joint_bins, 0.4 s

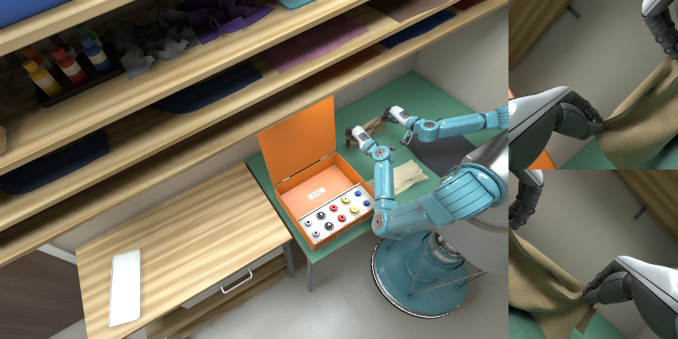R joints 38 23 -72 93 -37 -65 89, 556 -86 114, 62 -2 -79, 79 -2 62, 0, tips 14 42 126, 22 47 125, 1 49 127. L joints 17 14 -39 95 -42 -43 63, 560 106 113, 61 -1 -79, -79 2 -61, 0, tips 16 -42 124, 23 -55 126, 5 -52 124. Torso joints 367. Base. Camera -42 746 1178, 54 -14 -83, -47 -87 -16

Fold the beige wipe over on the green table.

122 130 127 134 126 124 127 0 128 128 128 128 128 128 128 128 128 119 129 128 134 124 127 129 1 128 128 128 128 128 128 128 128 128 128 128 128 128
